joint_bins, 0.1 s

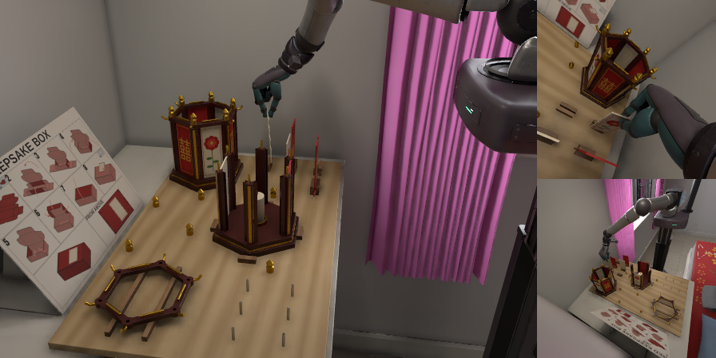R joints 20 82 -49 68 109 56 -101, 564 -394 190, -1 0 -100, 100 -3 -1, 0, tips 14 37 124, 17 50 125, 6 45 64, -9 41 58, -21 40 53. Torso joints 968. Base. Camera 382 906 696, 12 -87 -48, -99 -13 0

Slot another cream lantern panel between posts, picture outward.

128 128 128 128 128 128 128 0 128 128 128 128 128 128 128 128 128 128 128 128 128 128 128 128 128 128 128
